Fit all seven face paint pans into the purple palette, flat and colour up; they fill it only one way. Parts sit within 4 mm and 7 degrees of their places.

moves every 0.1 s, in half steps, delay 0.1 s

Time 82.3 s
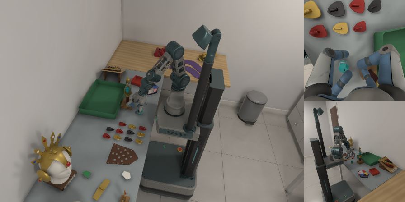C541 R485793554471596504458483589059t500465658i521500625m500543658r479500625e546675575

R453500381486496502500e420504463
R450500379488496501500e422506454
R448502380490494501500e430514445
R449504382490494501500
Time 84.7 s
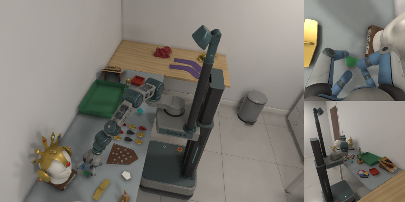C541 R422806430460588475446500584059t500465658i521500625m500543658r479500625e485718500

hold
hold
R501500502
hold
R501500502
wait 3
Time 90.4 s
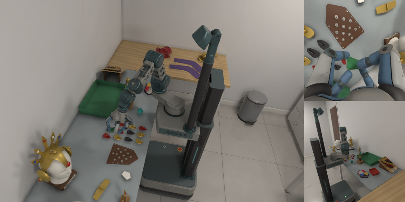C541 R459774489470594483405470501044t500468657i521500625m500532658r479500625e513679549

R563490615523458506500e568478582
R561494616524458505500e569482580
R559496616524458503500e566482577
R557498617526458503500
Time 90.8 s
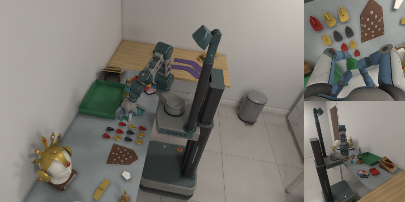C541 R472772513470595489411468467044t500468657i521500625m500532658r479500625e527673567

R557500617526458503500
R558502619527458500500
R554504620527458500500
R551506618529458498500e580502554
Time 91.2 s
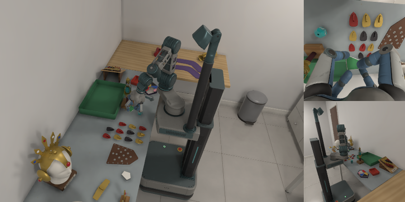C541 R484772538470595496427475436044t500468657i521500625m500532658r479500625e541671584

R552506620530458495500e592502529
R554508620529458494500e595500510
R549510617529458494500e591500496
R547514618528458490500e580500483
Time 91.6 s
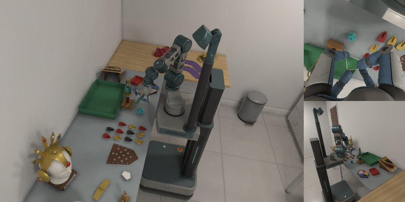C541 R494773563472596506450491414044t500468657i521500625m500532658r479500625e560671592

R545516618527458486500e564500471
R543516619525458478500e537498462
R539518620523458470500e504498463
R537522620518460461500e468500482
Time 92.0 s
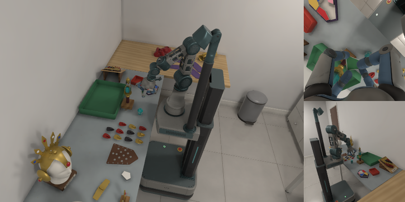C541 R504776588481597516479512403044t500468657i521500625m500532658r479500625e574671586

R533526622514460456500e438504503
R529530621509458454500e418508520
R528534619507458452500e405514530
R528540617503458453500
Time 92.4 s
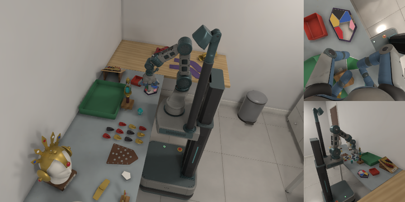C541 R512782614506597522514521403044t500468657i521500625m500532658r479500625e563672586

R525546614502460456500
R521552606501462460500
R515558594498464465500
R509560574498468473500
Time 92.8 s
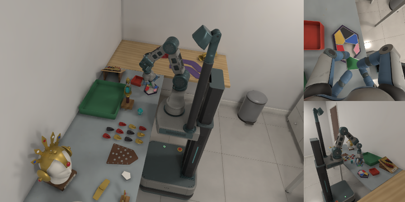C541 R518792637528592526545510412044t500468657i521500625m500532658r479500625e542677595

R504560555500472479500
R501552533500478485500
R496544516499482490500
R495524506
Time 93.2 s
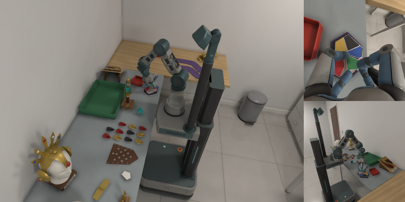C541 R520804648537588529561500421044t500468657i521500625m500532658r479500625e527687604

R496508501
hold
hold
hold
hold
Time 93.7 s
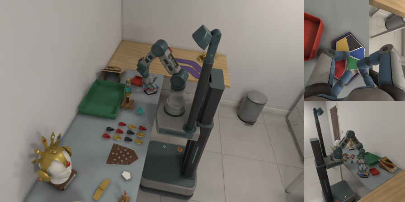C541 R519806648537588530564500423044t500468657i521500625m500532658r479500625e524689605

hold
R498498499
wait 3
R500504500
R502510499501498498500
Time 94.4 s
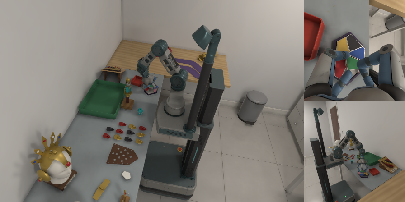C541 R519806648537588530564500423044t500468657i521500625m500532658r479500625e524689605

R500510500
R500508500
hold
hold
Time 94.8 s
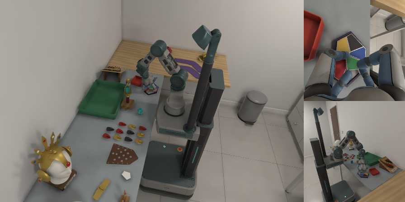C541 R519808648537587531564500423044t500468657i521500625m500532658r479500625e522690606

hold
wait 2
R500502500501500502500
R502502499
hold
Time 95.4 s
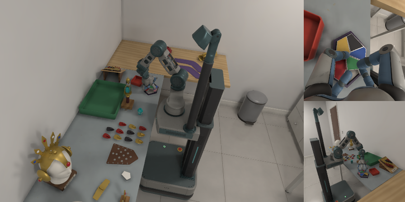C541 R519808648537588531564500423044t500468657i521500625m500532658r479500625e522690606

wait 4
Rt500496500m500511500
Rt500494500m500509499
Rt500493500m500508498
Rt500498500m500506500
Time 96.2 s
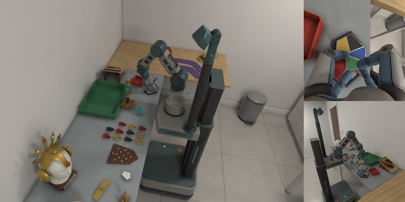C541 R519808648537588531564501423053t500466657i521500625m500538657r479500625e522690606

Rt500502500m500502501
Rm500500501
hold
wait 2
R500482500500502500500e519492492
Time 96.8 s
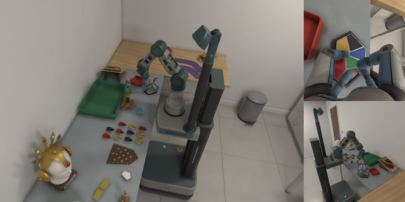C541 R519808648537588531564501423057t500465657i521500625m500541657r479500625e522690606

R497464497501502502500
R488454474502506506500
R477458448501510512500
R465464423501512518500
